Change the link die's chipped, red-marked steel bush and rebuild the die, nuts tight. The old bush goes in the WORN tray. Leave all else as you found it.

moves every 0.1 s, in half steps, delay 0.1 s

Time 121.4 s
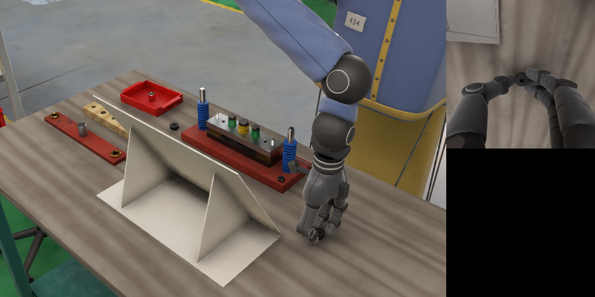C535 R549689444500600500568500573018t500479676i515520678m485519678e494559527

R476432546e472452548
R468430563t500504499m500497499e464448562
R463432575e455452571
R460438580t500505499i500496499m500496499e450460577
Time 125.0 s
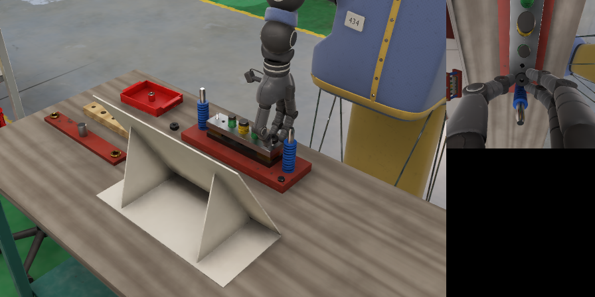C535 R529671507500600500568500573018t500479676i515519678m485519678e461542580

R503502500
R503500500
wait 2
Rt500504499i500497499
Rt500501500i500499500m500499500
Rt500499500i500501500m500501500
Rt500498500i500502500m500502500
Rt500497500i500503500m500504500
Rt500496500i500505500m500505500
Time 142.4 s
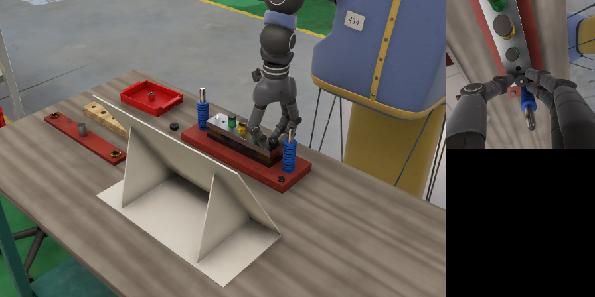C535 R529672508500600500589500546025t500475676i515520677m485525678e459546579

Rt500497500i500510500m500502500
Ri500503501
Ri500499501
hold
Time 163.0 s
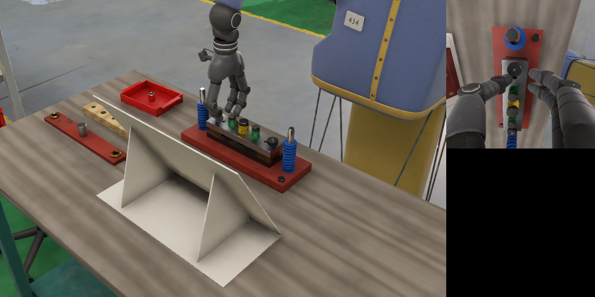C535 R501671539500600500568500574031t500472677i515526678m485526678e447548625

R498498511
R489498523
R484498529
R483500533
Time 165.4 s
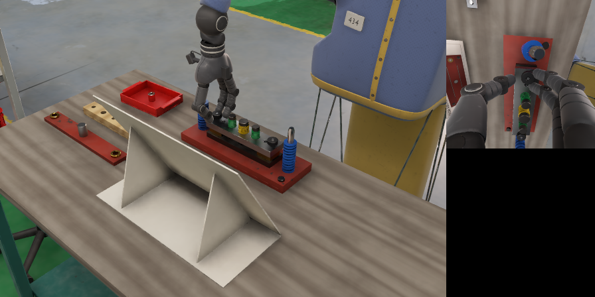C535 R495672535500600501568499574031t500477675i515535679m485527678e447549624

R530498539t500496501i500493499
R501496534i500498500
R485498530
R483500533i500501500
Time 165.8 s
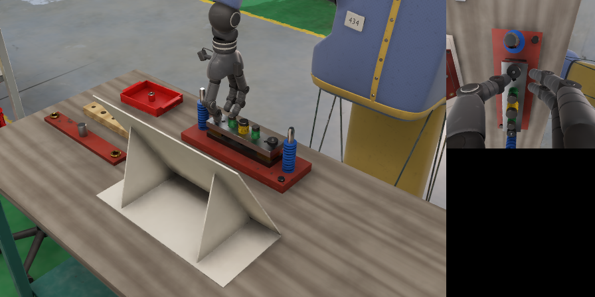C535 R499671541500600499568501574036t500467678i515526678m485526678e446549628

R484502534t500510498
R484500526t500513497
R480498486t500515497e498502496
R477498446t500514497e500496459
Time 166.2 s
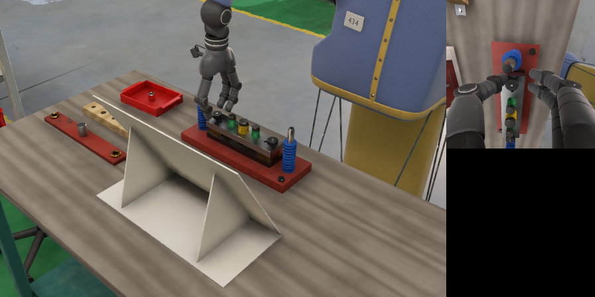C535 R494672546500600499568500574039t500465678i515526678m485526678e445552636

R498498432e502494439
R524500448t500499500e504496446
R545498490t500495501e502496477
R550498525i500490499e499500507
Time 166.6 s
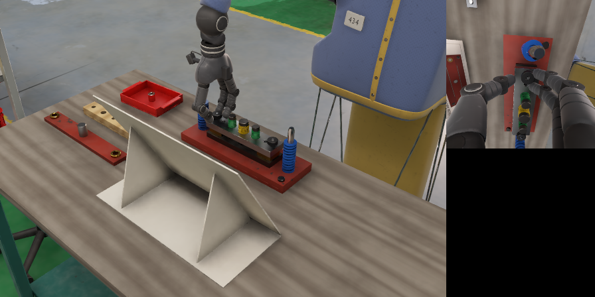C535 R494672536500600501568499573031t500478675i515535679m485527678e446550625

R527496539t500496501i500493499
R501496534i500498500
R487498529
R484500532t500505499i500501500
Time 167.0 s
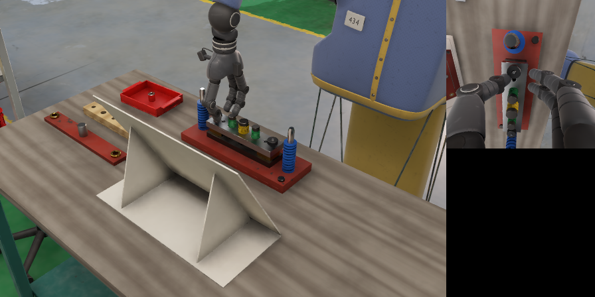C535 R499671541500600499568501574037t500467678i515526678m485526678e446549628

R492500526t500510498
Rt500513498
R507500507t500516497
Rt500518496
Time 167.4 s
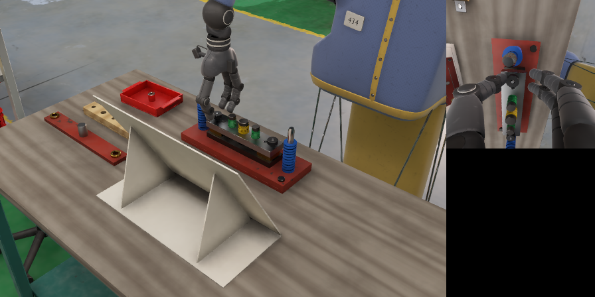C535 R496671544500600499568501573043t500461678i515526678m485526678e445551633

R507500507t500520496
R499500516t500522495
R491500519t500523494
R481500488t500524494e497506500
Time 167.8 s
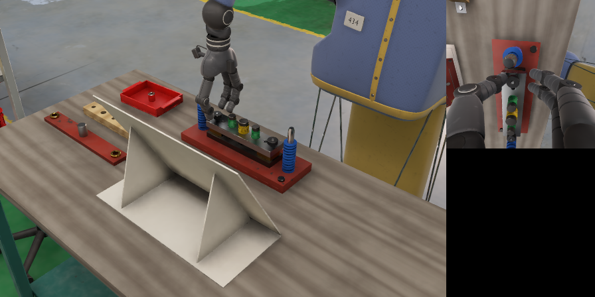C535 R495672545500600499568501573041t500463678i515527678m485526678e445551634

R479498447t500520494e500498462
R501496432e503494442
R527498448t500504498e504496443
R544498489t500490503e502498474
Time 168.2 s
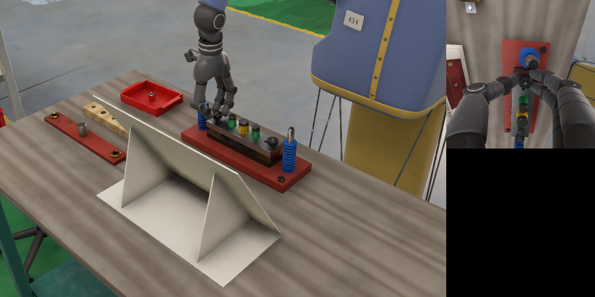C535 R492672538500600500568499573020t500487672i515528678m485531679e446550628

R549498524t500486505i500491499e499500507
R527498539t500487504i500494499
R501496534i500498500
R487498532t500498500
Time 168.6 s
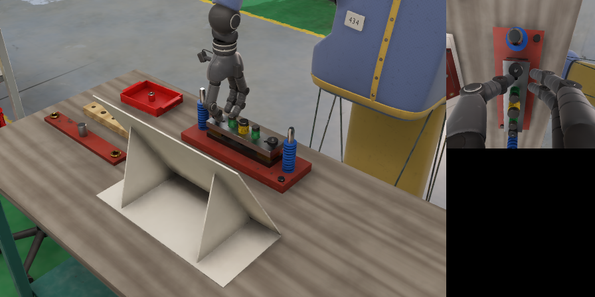C535 R500671540500600499568501574033t500471677i515526678m485526678e446549628

R483502533
R481502535t500508498
R484502526t500512498
R480500486t500515497e498504496
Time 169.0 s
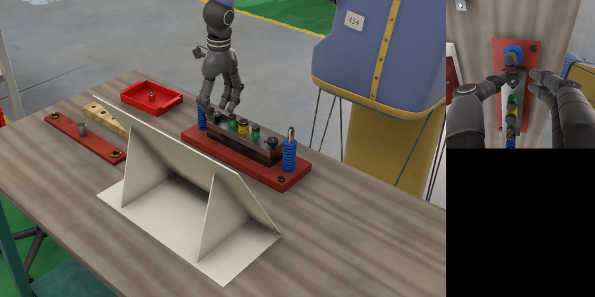C535 R496672545500600499568501574042t500462678i515526678m485526678e445551635

R476498444t500514497e500500459
R497498434e503496442
R524500451t500499501e504494446
R545496490t500495501e504494476
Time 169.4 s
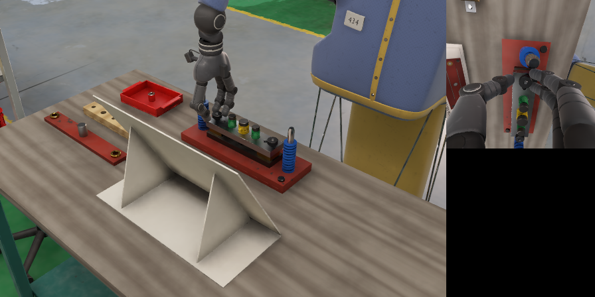C535 R493672537500600501568499574031t500477675i515532680m485529679e446550625

R550496522i500491498e500500506
R528496537i500493498
R501498534i500498499
R488500530
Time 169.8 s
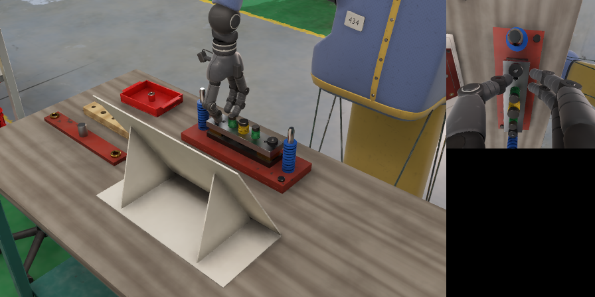C535 R500672540500600500568500574033t500471676i515526678m485526678e446549626

R483500533i500501500
R480502536t500509499
R480502530t500513498
R477500489t500515497e498506496
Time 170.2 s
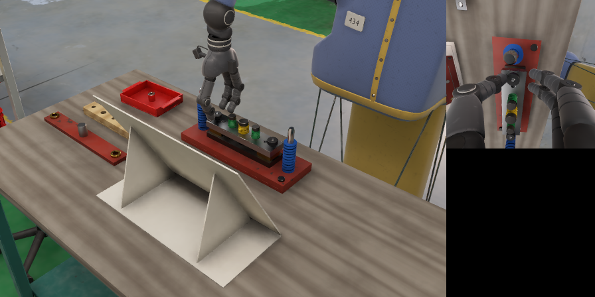C535 R496672544500600499567501574042t500462678i515526678m485526678e445552634

R476498447503498500500t500514497e500496462
R487498444503484500500e500498456
R503498467500470500500t500498501e501498476
R514498497499462501500t500495501
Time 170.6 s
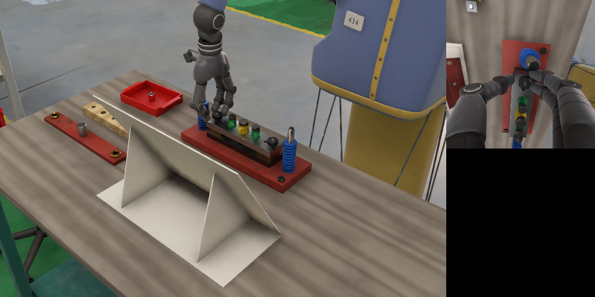C535 R491672539501600501564499577029t500478675i515526678m485533679e446551629

R520498516499464501500m500491498
R516498515499478501500i500498500m500492498
Rt500498500i500499500m500498499
Rm500501500
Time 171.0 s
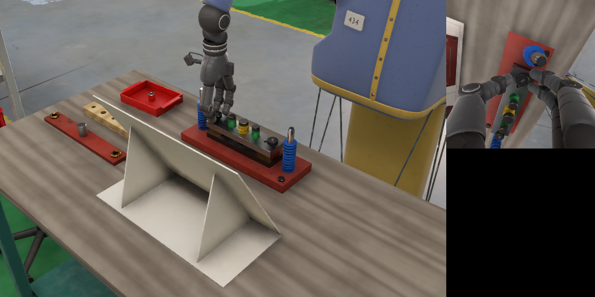C535 R494672540500600500544500590030t500473676i515527678m485525677e446550629

hold
Rt500504500i500496500m500497500
Rt500510500
R503498500500498500500i500495500m500496500
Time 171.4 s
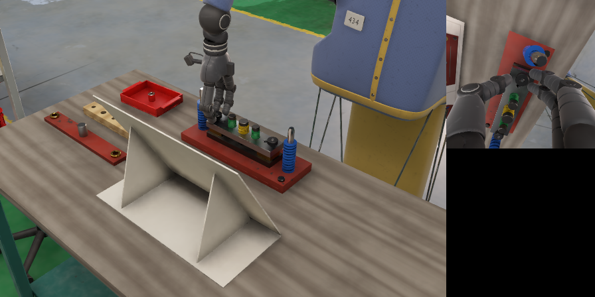C535 R494672540500600500544500590031t500472676i515526678m485525678e446550629

Rt500504500i500495500m500497500
Rt500499500i500495500m500497501
Rt500498500i500495500m500496501
Rt500507498i500496499m500497499
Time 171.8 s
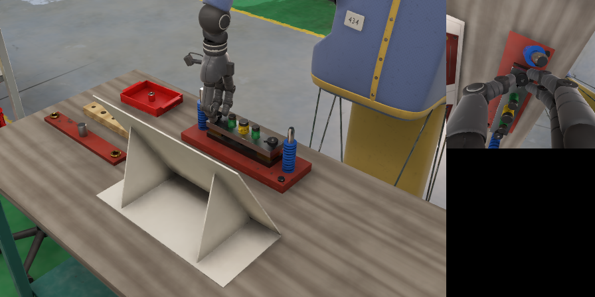C535 R494672540500600500543500590020t500478677i515520678m485521678e446550629

Rt500521492i500488495m500488495
Rt500532485i500479491m500480491
Ri500479490m500480491
R503498503500504500500t500528486i500479491
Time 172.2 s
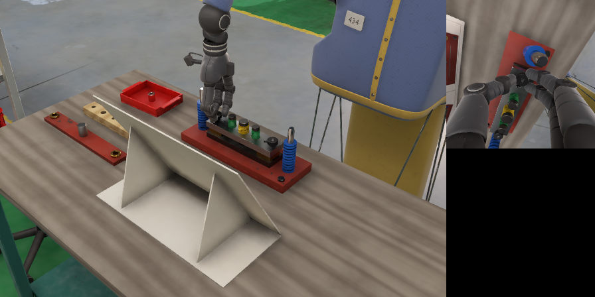C535 R494672539500600500543500590015t500481676i515519678m485519677e446550629

R503498503500520500500t500525488i500480492m500482493
R503496503500538500500m500483493
R503496503500552500500t500524489i500481493m500484494e497508509
R503498503500562500500i500482493
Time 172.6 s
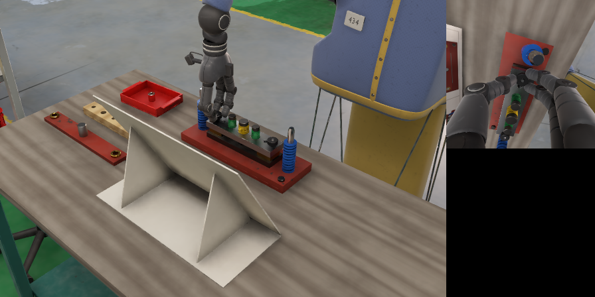C535 R494672539500600500556500583015t500482676i515519678m485519677e445551629

R503496503500564500500e497506509
R503496503500558500500t500523489
R506498503500538500500
hold
